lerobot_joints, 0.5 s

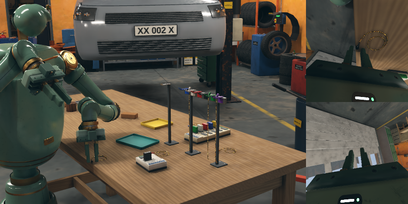R joints 66 57 -27 130 92 -130 100, 512 -334 356, 81 -16 -57, 21 98 1, 20. L joints 39 27 -66 129 75 -117 74, 332 41 15, 19 -25 -95, 70 71 -5, 22. Torso joints 335. Base. Camera 1199 -1177 595, -42 88 -23, 90 43 -2
{"right_j1.pos": 66.0, "right_j2.pos": 56.7, "right_j3.pos": -27.1, "right_j4.pos": 129.8, "right_j5.pos": 91.6, "right_j6.pos": -129.7, "right_j7.pos": 100.1, "right_grip.pos": 19, "left_j1.pos": 39.4, "left_j2.pos": 27.5, "left_j3.pos": -65.7, "left_j4.pos": 128.8, "left_j5.pos": 74.7, "left_j6.pos": -116.7, "left_j7.pos": 73.8, "left_grip.pos": 20, "t1.pos": 335.1, "forward.pos": 0.0, "left.pos": 0.0, "turn_left.pos": 0.0}

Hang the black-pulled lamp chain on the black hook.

{"right_j1.pos": 66.1, "right_j2.pos": 56.7, "right_j3.pos": -27.1, "right_j4.pos": 129.7, "right_j5.pos": 91.6, "right_j6.pos": -129.7, "right_j7.pos": 100.1, "right_grip.pos": 19, "left_j1.pos": 39.3, "left_j2.pos": 27.8, "left_j3.pos": -65.8, "left_j4.pos": 129.2, "left_j5.pos": 74.7, "left_j6.pos": -116.7, "left_j7.pos": 74.0, "left_grip.pos": 0, "t1.pos": 335.0, "forward.pos": 0.0, "left.pos": 0.0, "turn_left.pos": 0.0}
